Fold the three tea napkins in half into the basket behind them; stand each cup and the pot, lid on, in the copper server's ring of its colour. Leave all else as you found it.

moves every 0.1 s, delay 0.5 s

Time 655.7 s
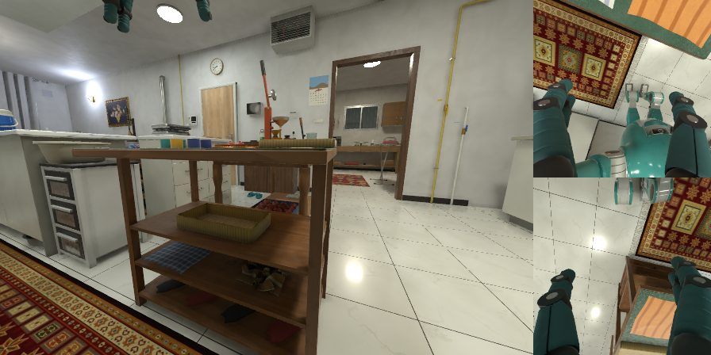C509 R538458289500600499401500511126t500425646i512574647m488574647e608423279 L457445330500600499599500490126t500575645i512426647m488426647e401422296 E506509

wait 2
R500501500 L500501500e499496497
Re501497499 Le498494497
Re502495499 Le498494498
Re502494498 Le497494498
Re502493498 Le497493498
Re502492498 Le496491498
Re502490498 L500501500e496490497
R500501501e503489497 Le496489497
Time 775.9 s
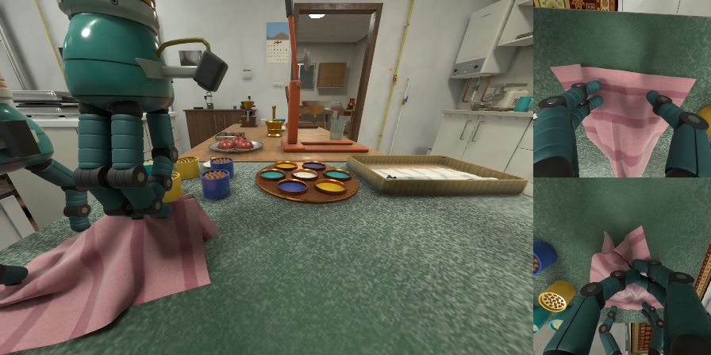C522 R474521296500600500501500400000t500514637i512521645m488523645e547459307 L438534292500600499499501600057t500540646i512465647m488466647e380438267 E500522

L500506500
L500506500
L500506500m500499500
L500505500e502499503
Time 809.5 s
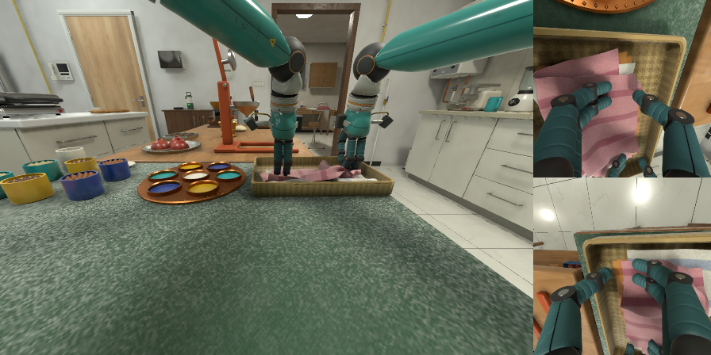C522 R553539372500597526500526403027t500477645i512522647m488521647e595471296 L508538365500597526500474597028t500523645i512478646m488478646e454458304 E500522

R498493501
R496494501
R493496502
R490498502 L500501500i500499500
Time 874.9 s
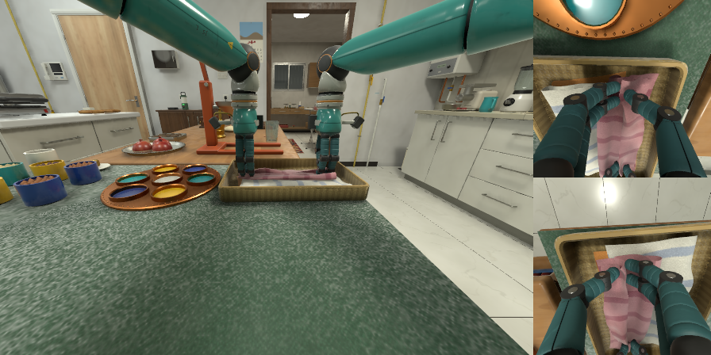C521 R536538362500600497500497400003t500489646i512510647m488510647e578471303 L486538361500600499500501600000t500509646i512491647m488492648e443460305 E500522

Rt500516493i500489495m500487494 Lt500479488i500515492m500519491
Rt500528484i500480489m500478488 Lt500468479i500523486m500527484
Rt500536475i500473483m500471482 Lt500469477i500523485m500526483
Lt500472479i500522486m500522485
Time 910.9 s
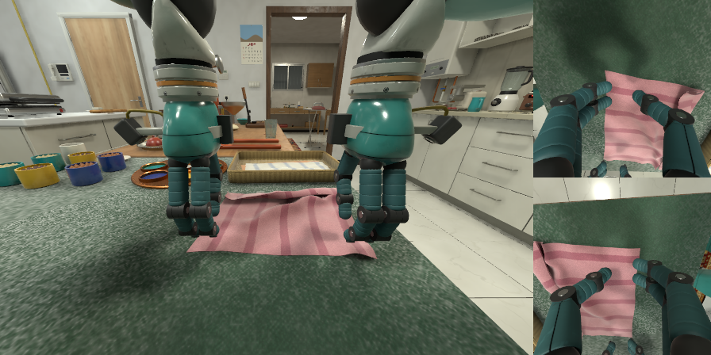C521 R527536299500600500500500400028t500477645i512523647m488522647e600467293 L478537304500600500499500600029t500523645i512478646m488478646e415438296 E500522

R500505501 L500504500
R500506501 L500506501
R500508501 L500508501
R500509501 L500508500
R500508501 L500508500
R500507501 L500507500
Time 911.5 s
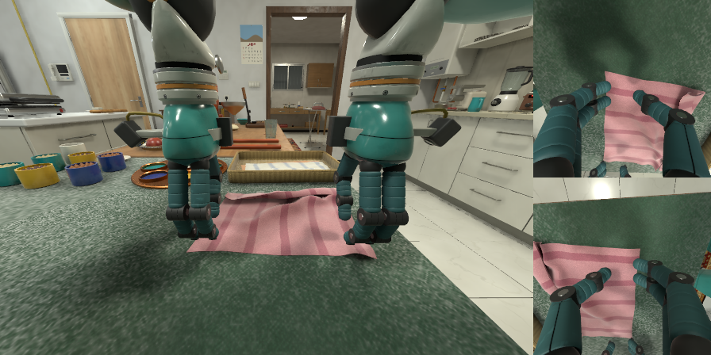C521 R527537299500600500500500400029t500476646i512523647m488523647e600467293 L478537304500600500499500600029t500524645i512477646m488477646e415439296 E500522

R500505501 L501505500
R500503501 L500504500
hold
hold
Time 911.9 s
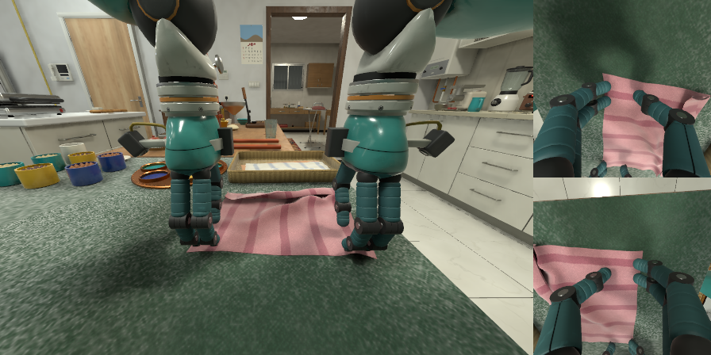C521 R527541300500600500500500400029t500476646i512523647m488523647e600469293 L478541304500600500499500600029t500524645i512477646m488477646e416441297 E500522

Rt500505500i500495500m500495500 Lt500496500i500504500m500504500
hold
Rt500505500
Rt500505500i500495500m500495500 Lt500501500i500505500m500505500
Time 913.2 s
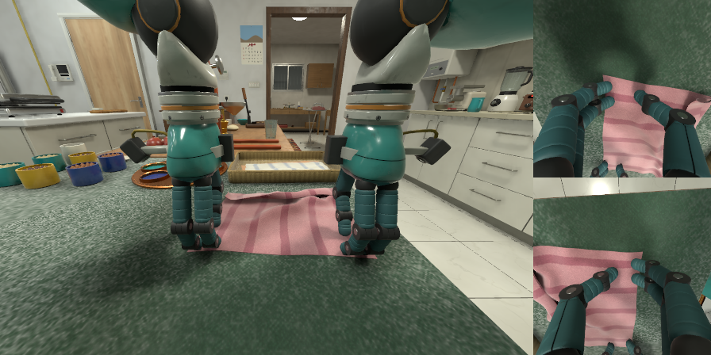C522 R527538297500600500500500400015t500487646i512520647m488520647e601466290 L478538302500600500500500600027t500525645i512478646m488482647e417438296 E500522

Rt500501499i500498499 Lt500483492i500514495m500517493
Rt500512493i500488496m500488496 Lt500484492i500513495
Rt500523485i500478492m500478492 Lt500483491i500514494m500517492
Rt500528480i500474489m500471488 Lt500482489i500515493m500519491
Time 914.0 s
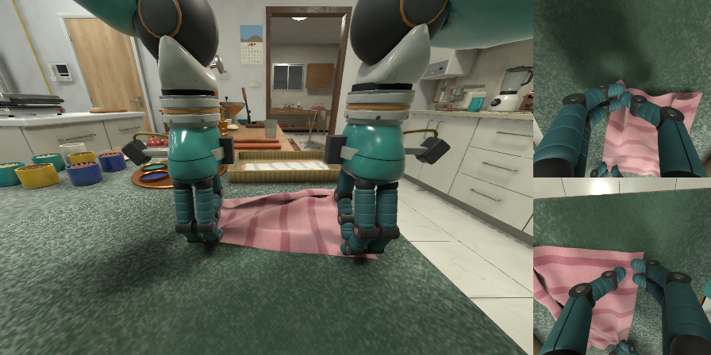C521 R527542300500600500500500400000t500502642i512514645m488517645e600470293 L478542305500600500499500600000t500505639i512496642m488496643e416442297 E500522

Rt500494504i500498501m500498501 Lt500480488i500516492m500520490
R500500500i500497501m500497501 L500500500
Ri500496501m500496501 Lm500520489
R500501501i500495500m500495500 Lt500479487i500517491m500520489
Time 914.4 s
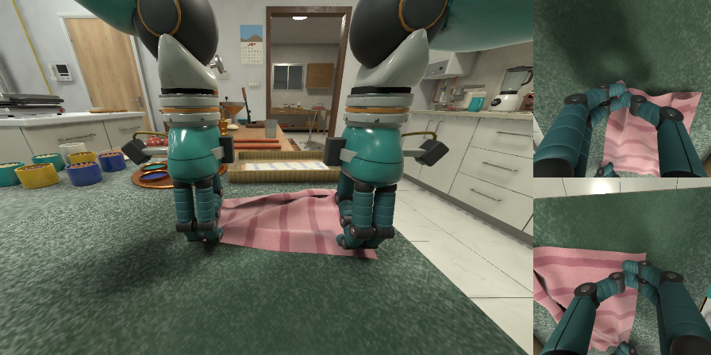C521 R527543300500600501500501400000t500506641i512509645m488510645e600470293 L478542305500600500499500600000t500505640i512496642m488497643e416442297 E500522

Ri500494499m500494499 Lm500521489
Ri500493499m500493499
Rt500502499i500494497m500494497
Rt500514492i500484492m500484492 Lt500478486
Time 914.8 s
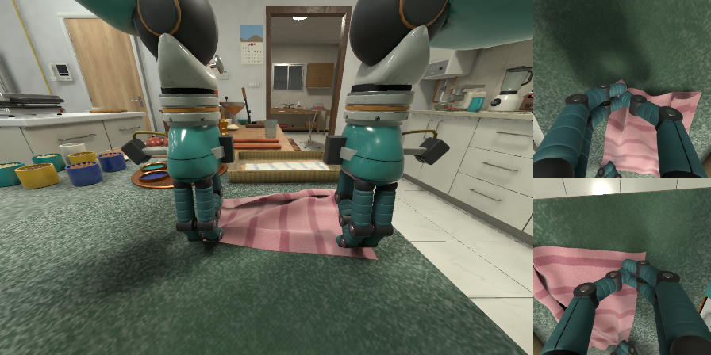C521 R527542300500600500500500400000t500503643i512508647m488509647e600470293 L478542305500600500499500600000t500505641i512497643m488497644e416442297 E500522

Rt500524482i500475485m500476485
Rt500527479i500473483m500473483 Lm500521488
Rt500525480i500474484m500475484
Rt500524481i500476485m500477486
Rt500519485i500482489m500482490
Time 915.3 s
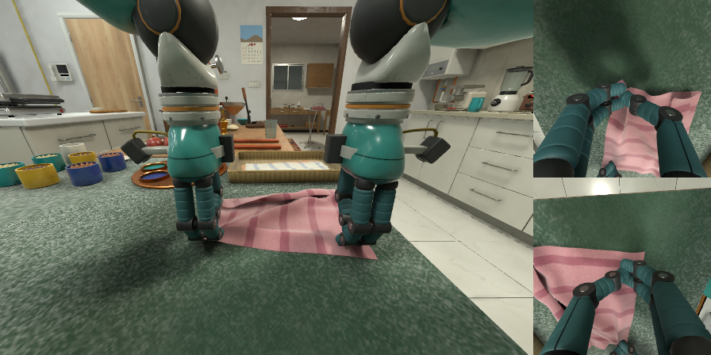C521 R527542300500600500500500400000t500503643i512505647m488505647e600470293 L478542305500600500499500600000t500505641i512497643m488498644e416442297 E500522

Ri500485491m500485491
Rt500486507i500510505m500509505
Rt500483507i500510505m500509505
hold
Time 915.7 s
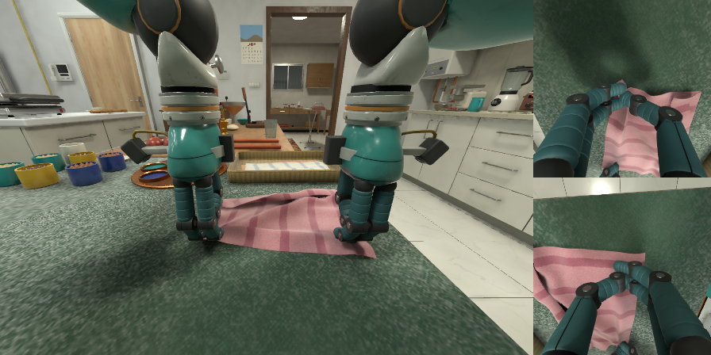C521 R527542301500600500500500400000t500511638i512494641m488495641e600470293 L478542304500600500499500600000t500505641i512497643m488498644e416442297 E500522

hold
Rt500512493i500488493m500489493
Rt500519487i500482488m500482488
Ri500483489
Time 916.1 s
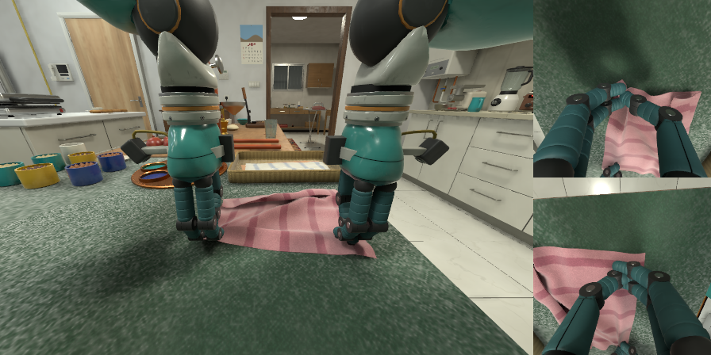C521 R527542300500600500500500400000t500509639i512497644m488498644e600470293 L478542304500600500499500600000t500505641i512497643m488498644e416442297 E500522

Rt500484507i500510505m500509505
Rt500483507
hold
Rt500505498i500495497m500495497
Rt500515491i500486491m500487491
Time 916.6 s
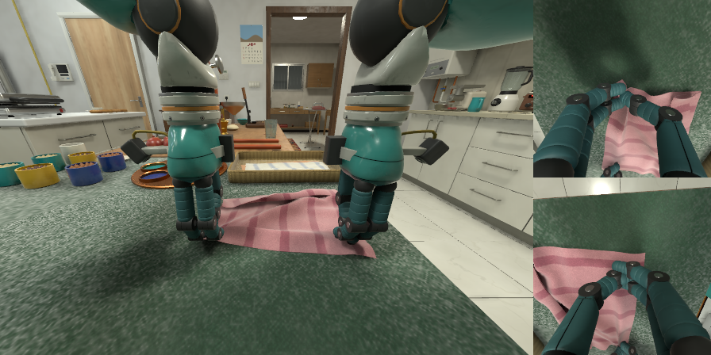C521 R527542300500600500500500400000t500511638i512494642m488495642e600470293 L478542304500600500499500600000t500505641i512497643m488498644e416442297 E500522

Rt500520486i500482488m500483488
Rt500485506i500510504m500509504
hold
hold
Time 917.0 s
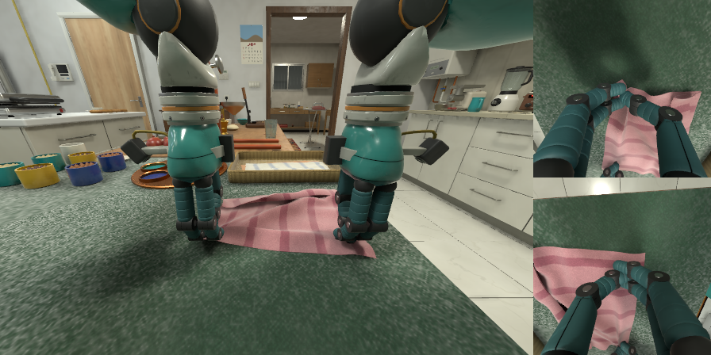C521 R527542300500600500500500400000t500507639i512496644m488497644e600470293 L478542304500600500499500600000t500505641i512497643m488498644e416442297 E500522

hold
Rt500487506i500509504m500509504
Rt500487505
hold
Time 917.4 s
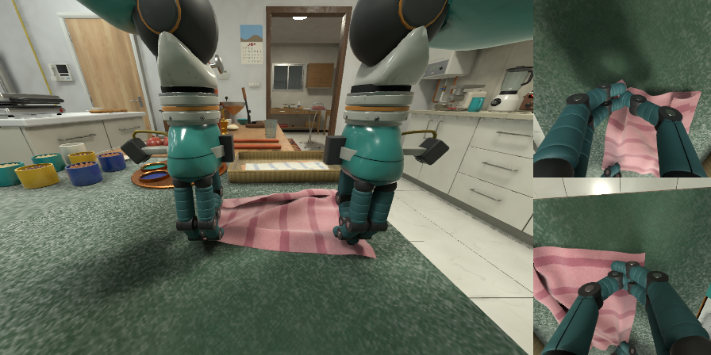C521 R527542301500600500500500400000t500508639i512496644m488496644e600470293 L478542304500600500499500600000t500505641i512497643m488498644e416442297 E500522

Rt500487505i500510504
Rt500487505i500511505m500510505
Ri500512505m500512505
R500499500t500480505i500520506m500520506
R500498499t500470506i500527506m500527506
R500498498t500464505i500533506m500533506
R500498498t500466506
R500498499t500467507i500534509m500534509
R500498500t500467507
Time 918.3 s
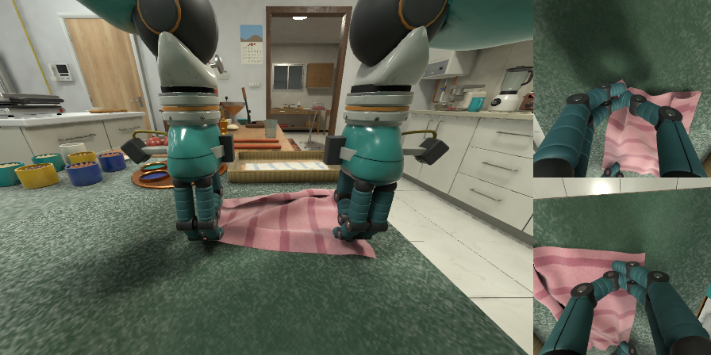C521 R527542300500600500500500400000t500505638i512495643m488495643e600470293 L478542304500600500499500600000t500505641i512497643m488498644e416442297 E500522

R500499500t500487501i500518501m500518501
Rt500496501i500509500m500509500
Ri500505499m500505499
R500500501t500500502m500501499
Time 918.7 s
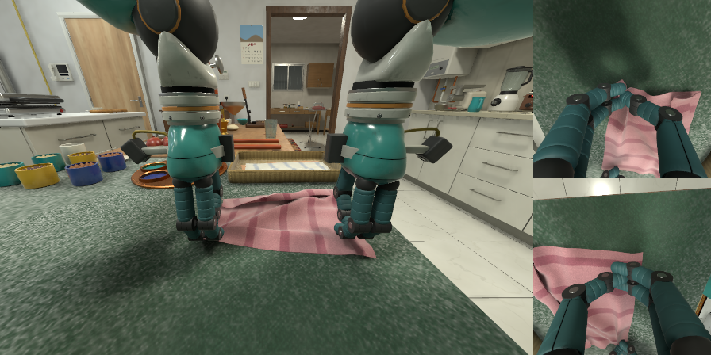C521 R527541300500600500500500400001t500488639i512506644m488506644e600470293 L478542304500600500499500600000t500505641i512497643m488498644e416442297 E500522

R500500502i500500499
Rt500501501
R500500501t500501501
R500500501i500499500m500499500
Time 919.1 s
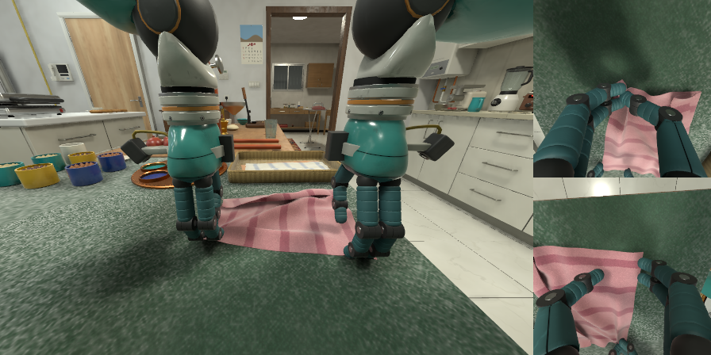C521 R527541300500600500500500400048t500466643i512531648m488532648e600469293 L478542304500600500499500600000t500505641i512497643m488498644e416442297 E500522

hold
R500500501t500501500m500499499
hold
Ri500500499
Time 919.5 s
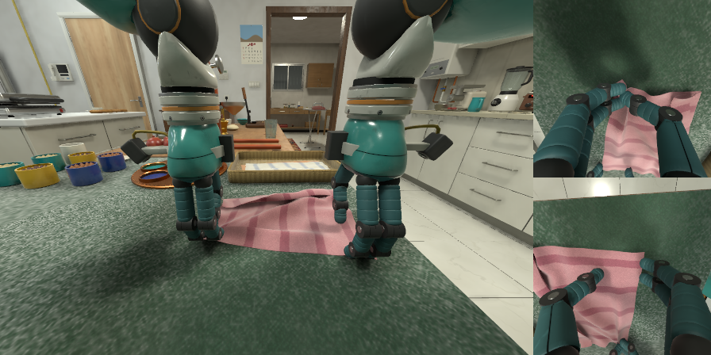C521 R527541300500600500500500400047t500467645i512531647m488531647e600469293 L478542304500600500499500600000t500505641i512497643m488498644e416442297 E500522

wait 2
R500502500
R500503500
R500504501
R500505501
R500506500
R500507500
R500508501
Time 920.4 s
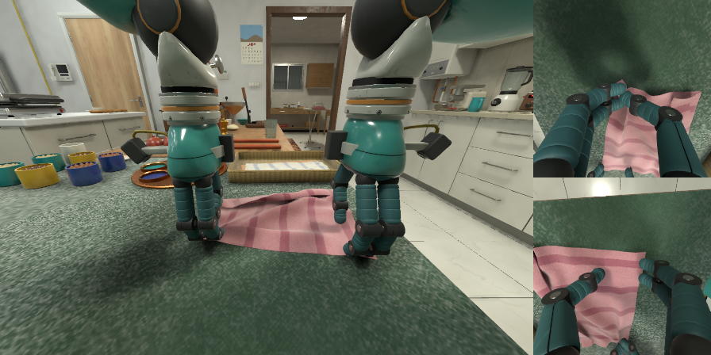C521 R527541300500600500500500400045t500468645i512531646m488531647e600470293 L478542304500600500499500600000t500505641i512497643m488498644e416442297 E500522

R500508501i500500501
Rt500503500i500498501m500498501
Rt500509499i500494500m500494500
Rt500514497i500490499m500490499
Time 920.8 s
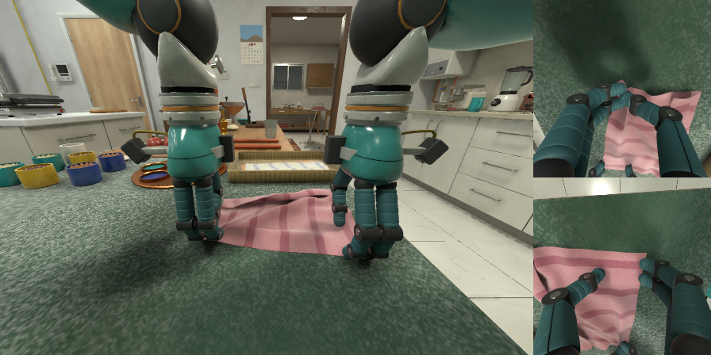C521 R527542301500600500500500400045t500468645i512531646m488530646e600470293 L478542304500600501499499600000t500505641i512497643m488498644e416442297 E500522

Rt500514497i500489499m500489499
Rt500508498i500491499m500491499
Rt500501501i500493500m500493500
Rt500487503i500504502m500505502
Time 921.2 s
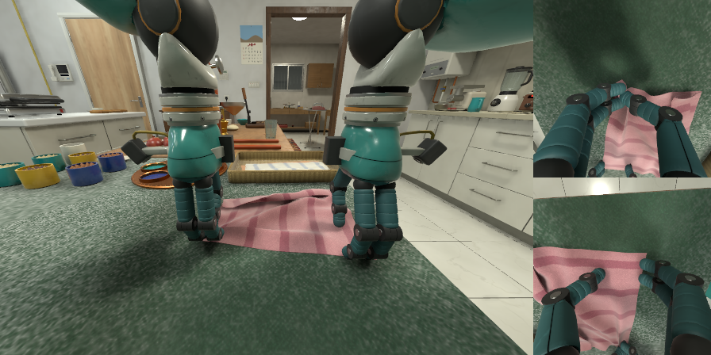C522 R527539298500600500499500400044t500469645i512531645m488530646e600467290 L478539303500600501500499600000t500505641i512497643m488498644e417438296 E500522

Rm500506502
Rt500488502i500505502m500506502
R500508502t500491502m500505502
Rt500492502i500503503
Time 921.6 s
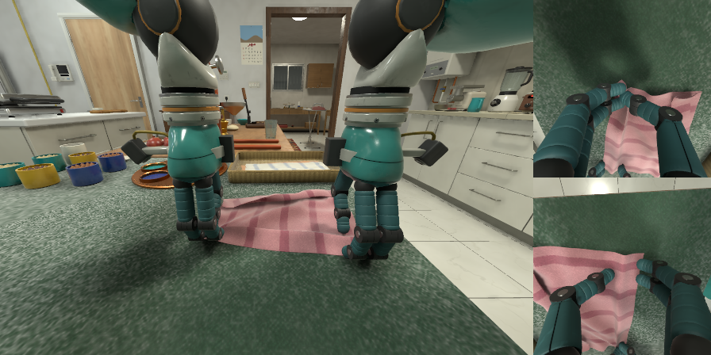C522 R527539298500600499500499400028t500481643i512527645m488526645e600467290 L478538303500600501500499600000t500505641i512497643m488498644e417438296 E500522

Rt500492502
Rt500502501i500497501m500497501
Rt500504500i500496500m500496500
Rt500505500i500495500m500495500
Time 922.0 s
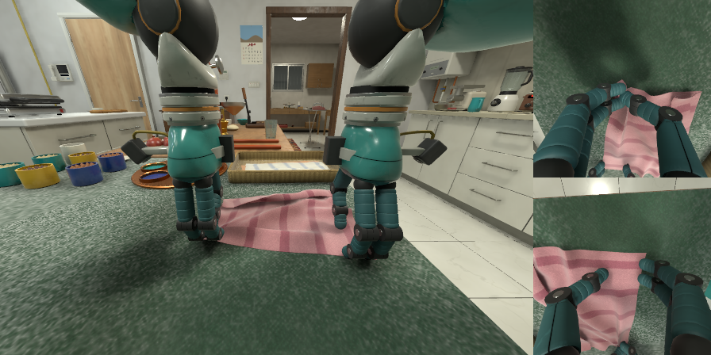C522 R527539298500600499500499400041t500472645i512531646m488530646e600467290 L478538303500600501500499600000t500505641i512497643m488498644e417438296 E500522

Rt500506500i500500501
Rt500501499
hold
Rt500512497i500492499m500492499
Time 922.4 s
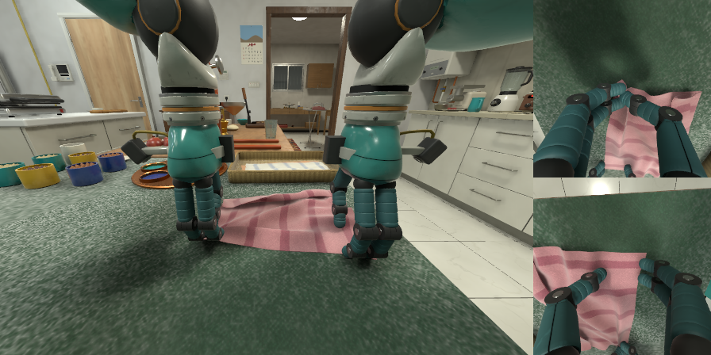C522 R528539298500600500500500400042t500471646i512530646m488530647e600467290 L478538303500600501500499600000t500505641i512497643m488498644e417438296 E500522

Rt500524492i500482496m500482495
Rt500534485i500474492m500473491
Rt500527486i500473492m500473491
Rt500517492i500475493m500481494
Rt500509498i500485496m500485495
Ri500484496m500487496
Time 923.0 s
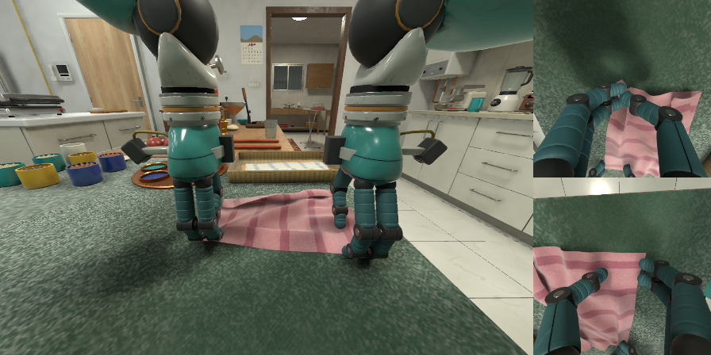C522 R527539298500600499500499400034t500477644i512529646m488528646e600467290 L478538303500600501500499600000t500505641i512497643m488498644e417438296 E500522

Rt500510496i500483495m500485494
Rt500511494i500482493m500484493
Rt500513493i500481492m500483492
Ri500480492
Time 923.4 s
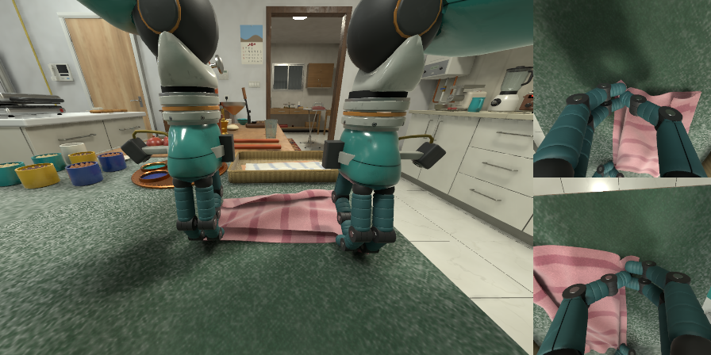C521 R527543300500600500500500400000t500503634i512512641m488508641e600471293 L478542304500600500499500600000t500505641i512497643m488498644e416442297 E500522

Rt500513492
Rt500513492m500486493
Rt500514491i500479491
Rm500485492
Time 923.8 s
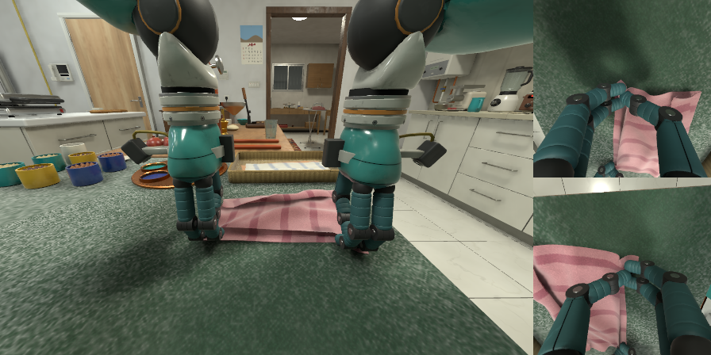C522 R527539298500600500499500400000t500503637i512511643m488504642e600467290 L479538303500600501500499600000t500505641i512497643m488498644e417438296 E500522

hold
R502506502
R502504502 L500500501
R501502502 L500498501
R501499502t500513491i500482492m500485492 L500496501
R500493501t500514491i500485493m500484492 L500494501
R500490500t500486509i500508505m500507505 L500493501
R499488501t500490508i500504504m500504504 L500491501
R499487502t500492507i500502503m500502503 L500489502
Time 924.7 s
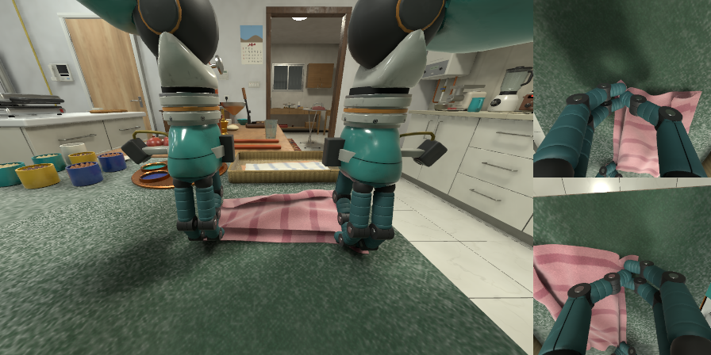C522 R527539298500600500499500400000t500505637i512504642m488503642e600467290 L478538303500600500500500600000t500505641i512497643m488498644e417438296 E500522

R500487503t500495505i500498501m500498501 L500488503
R500492502t500497505i500496501m500497501 L500492502
Rt500495502i500498499m500499499
Rt500493502i500499499m500499499
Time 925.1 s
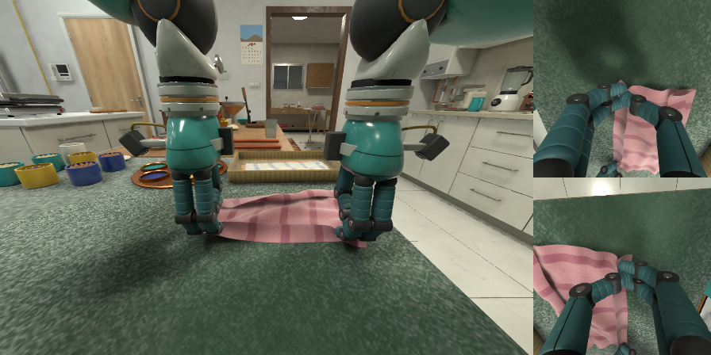C521 R527540301500600501500501400000t500503640i512506645m488504645e600469293 L478539305500600500499500600000t500505641i512497643m488498644e415440296 E500522

R500500500t500492502i500499499m500500499 L500500500
Rt500495502i500497499m500499499
Rt500496502
hold
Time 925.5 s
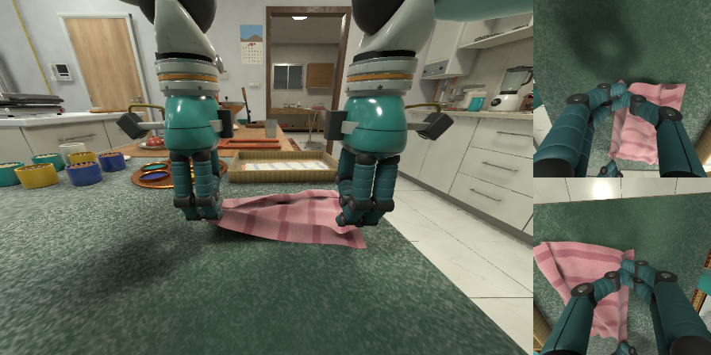C521 R527535302500600501500501400000t500502643i512506648m488505647e600467293 L478535306500600500499500600000t500505641i512497643m488498644e414438295 E500522

Rt500491503i500502500m500504501 L500501500
Rt500480504i500513501m500515502
R500501500t500473503i500521500m500522501 L500503500
Rt500475501i500521500m500521500 L500504500
R500502501t500486500 L500504500
Ri500506500 L500504499
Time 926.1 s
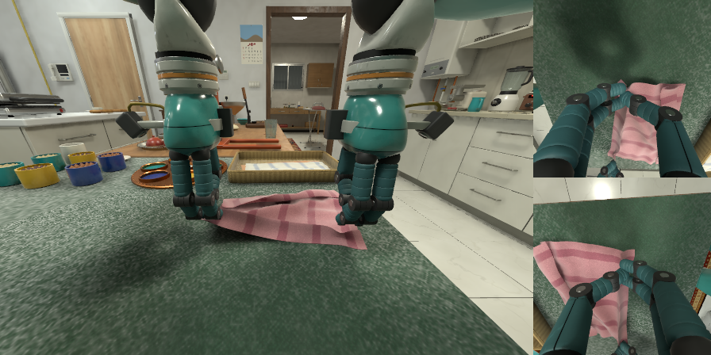C521 R527535302500600501500501400000t500501642i512505647m488504646e600467293 L478535306500600500499500600000t500505641i512497643m488498644e414438295 E500522

R501502501 L500505499
L500505500
Rt500501500 L500505500
R500501500m500499500 L500504500
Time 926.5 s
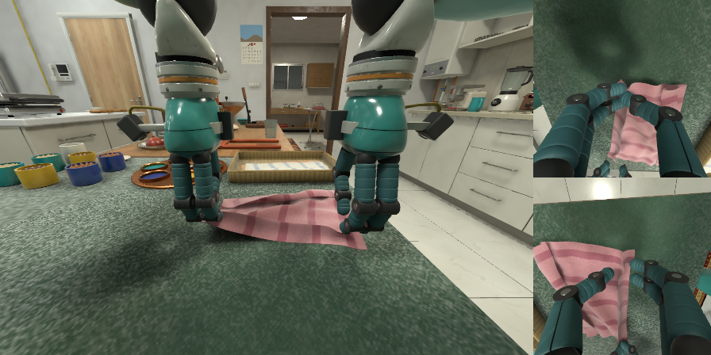C521 R527536302500600501500501400032t500474645i512524647m488524647e600467293 L478536306500600500499500600000t500505641i512497643m488498644e415439296 E500522

L500503499
R500501500 L500502500
L500501500
hold
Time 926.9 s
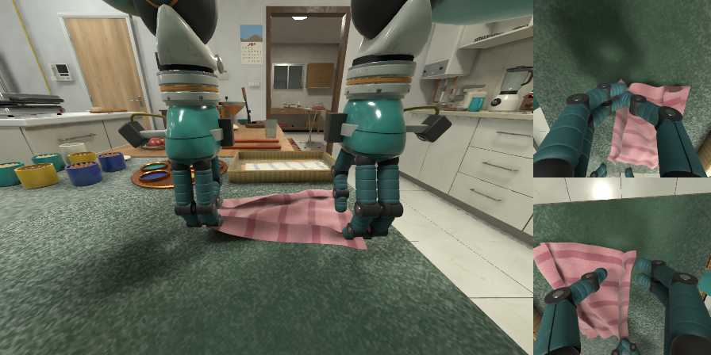C521 R527536302500600500500500400039t500471645i512527647m488528647e600467293 L478538305500600500499500600000t500505641i512497643m488498644e415440296 E500522

hold
R499500501
R498500502
R495500503
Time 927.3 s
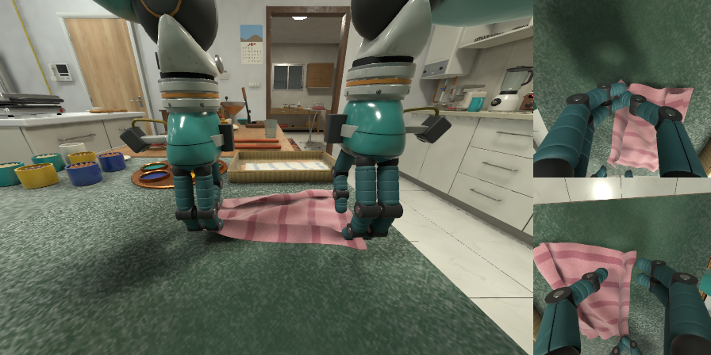C521 R527537302500600500500500400038t500472645i512527647m488527647e600467293 L478539305500600500499500600000t500505641i512497643m488498644e415441296 E500522

R493501504
R493502504
R494502504
R495503503
R497504502
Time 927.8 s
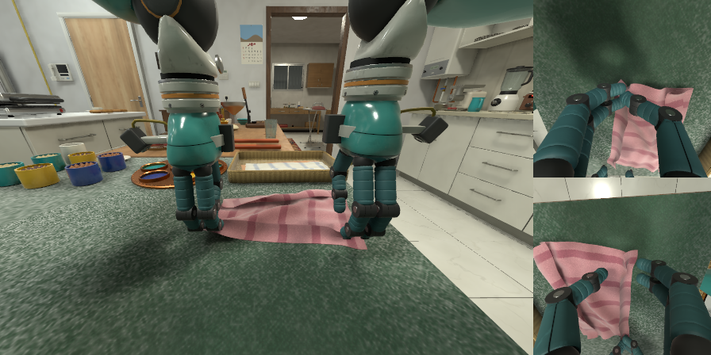C521 R526537303500600500500500400038t500472645i512527647m488527647e599467293 L478539305500600500499500600000t500505641i512497643m488498644e415441296 E500522

R498506502
R499507502
R499508501
R499508500
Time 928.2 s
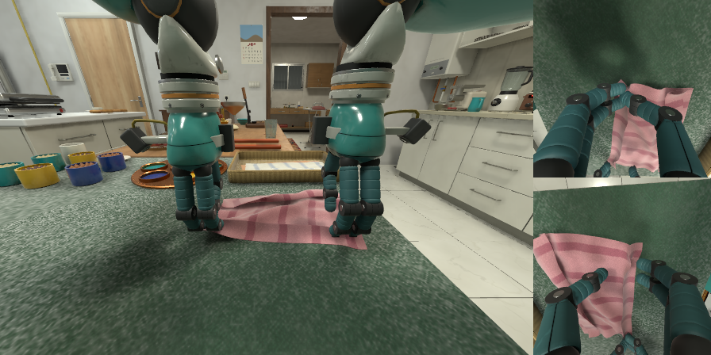C521 R523538305500600500500500400038t500472645i512527647m488527647e596468295 L478539305500600500499500600000t500505641i512497643m488498644e415441296 E500522

R500507500
R501504500
hold
hold
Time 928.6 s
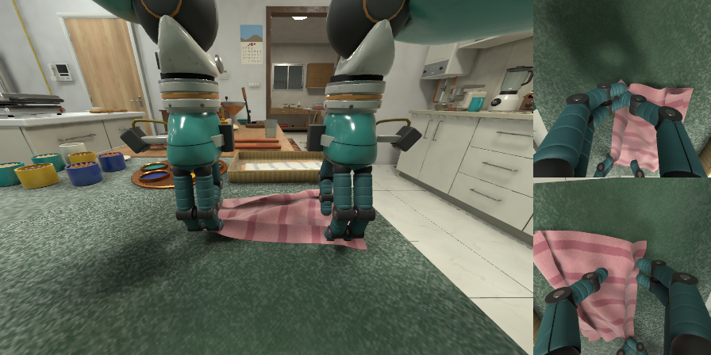C521 R522540305500600501500501400038t500472645i512527647m488527647e596470295 L478539305500600500499500600000t500505641i512497643m488498644e415441296 E500522

Rt500504501i500495500m500494500
hold
Rt500504500i500495500
Rt500506500i500495500m500494500
Rt500506500i500494500m500494500
Rt500505500i500499500m500494500
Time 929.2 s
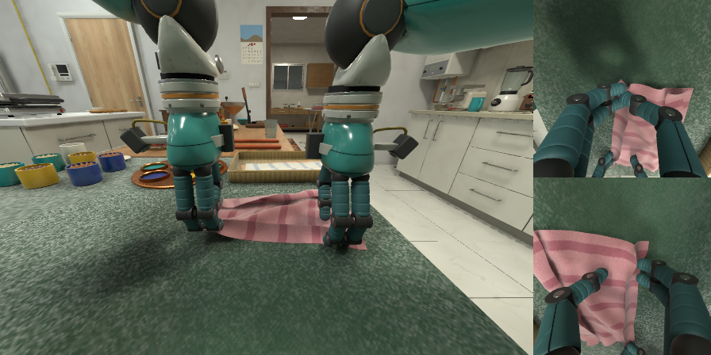C521 R522542305500600500500500400038t500472645i512527647m488527647e595471295 L478539305500600500499500600000t500505641i512497643m488498644e415441297 E500522

Rt500506500m500494500
Rt500506500m500493500
Rt500505500m500493499
Rt500506500m500498499
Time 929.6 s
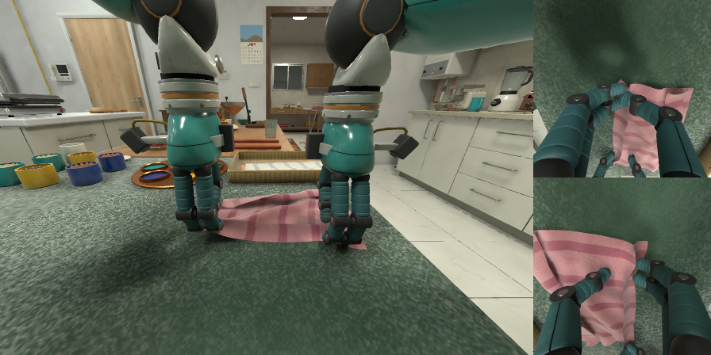C521 R522542305500600500500500400028t500478646i512525647m488521647e595471295 L478539305500600500499500600000t500505641i512497643m488498644e415441297 E500522

R500503502t500506500
Rt500506500
Rt500506500
Rt500506500i500499500
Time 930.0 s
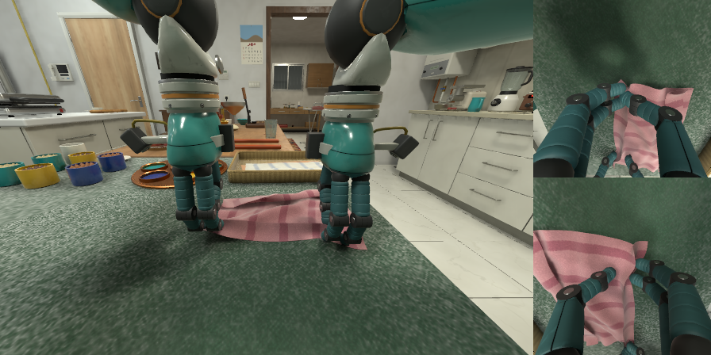C521 R522542305500600500500500400019t500485646i512525647m488517648e595471295 L478539305500600500499500600000t500505641i512497643m488498644e415441297 E500522

hold
Rt500514493i500489497m500489496
Rt500525484i500479493m500479491
Rt500531477i500472489m500473487
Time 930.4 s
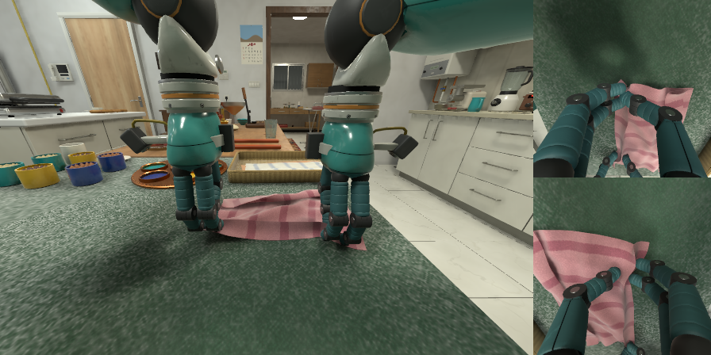C521 R522542305500600500500500400013t500491646i512526647m488516647e595471295 L478539305500600500499500600000t500505641i512497643m488498644e415441297 E500522

Rt500526480i500479491
Rt500525481
Ri500483493
hold
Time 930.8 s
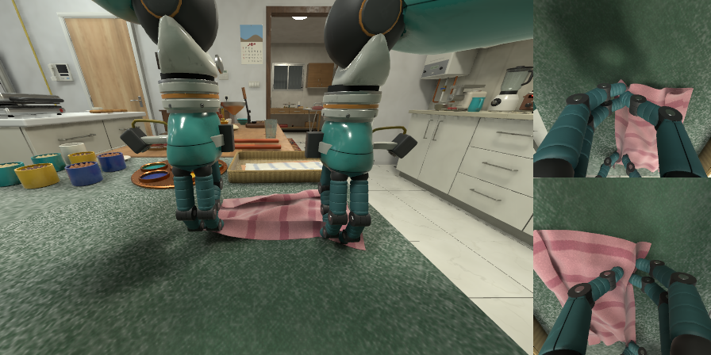C521 R522542305500600500500500400001t500499644i512522646m488512645e595471295 L478539305500600500499500600000t500505641i512497643m488498644e415441296 E500522

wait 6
R501501499
R501500499 L500499500
R501498500 L500498500
R500496500 L500497500
R500493500 L500496500
R500491500 L500495501
R500489500 L500493501
